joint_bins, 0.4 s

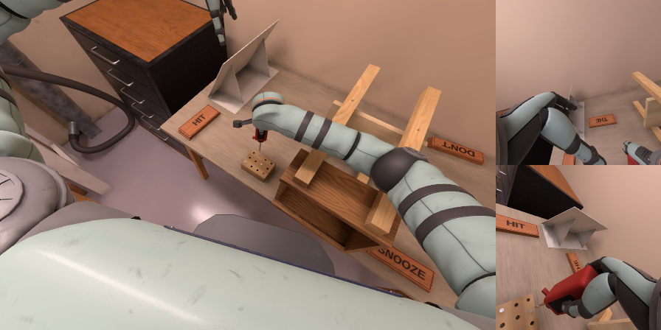R joints 61 10 -67 81 50 -93 99, 482 85 970, 1 0 -100, 99 16 1, 37, tips 13 16 105, 17 65 105, 3 66 106. L joints 75 74 -52 113 99 -77 93, 499 181 1255, 3 -39 -92, -100 -5 -1, 60, tips 13 10 103, 13 -88 104, 5 -36 62. Torso joints 377. Base. Head 15 61. Camera 67 19 1489, 44 12 -89, 26 -97 0

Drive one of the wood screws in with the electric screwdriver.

127 127 126 125 126 131 127 69 128 128 128 128 128 128 128 128 128 128 128 128 128 128 128 128 190 128 128 128 128 128 128 128 128 128 128 128 128 128 128 128
